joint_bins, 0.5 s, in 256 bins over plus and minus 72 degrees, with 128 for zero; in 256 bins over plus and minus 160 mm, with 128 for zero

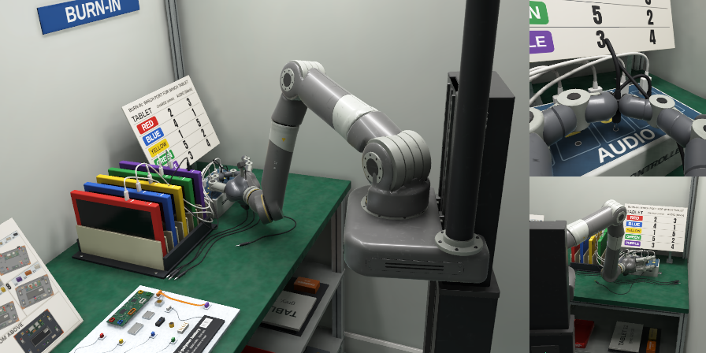R joints 52 69 14 108 32 -107 111, 601 -477 105, 70 -71 4, -71 -70 0, 0, tips 0 -13 158, 30 94 176, 0 11 161, -30 95 176. Torso joints 783. Base. Camera 108 1139 854, 19 -89 -41, -98 -19 -6

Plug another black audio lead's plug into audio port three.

128 131 128 126 128 127 128 0 128 128 128 128 128 128 128 128 128 128 128 128 128 128 128 128
